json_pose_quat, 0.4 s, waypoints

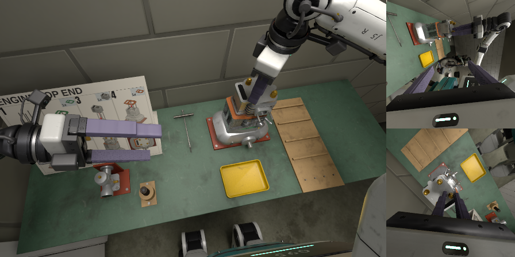R 492 -82 276, -1 0 -100, -74 67 1, 26. L 360 201 335, 0 -94 -34, 1 -34 94, 110. Base. Camera 204 136 708, 44 -7 -90, -14 -99 1
{"right": {"position": [0.492, -0.082, 0.276], "rotation": [0.002, 0.404, -0.915, -0.003], "gripper": 0.026}, "left": {"position": [0.360, 0.201, 0.335], "rotation": [0.574, 0.819, 0.005, -0.005], "gripper": 0.110}, "base": [0.000, 0.000, 0.000]}

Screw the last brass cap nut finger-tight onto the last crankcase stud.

{"right": {"position": [0.493, -0.082, 0.277], "rotation": [0.002, 0.402, -0.916, -0.002], "gripper": 0.000}, "left": {"position": [0.360, 0.200, 0.334], "rotation": [0.576, 0.818, 0.006, -0.004]}}
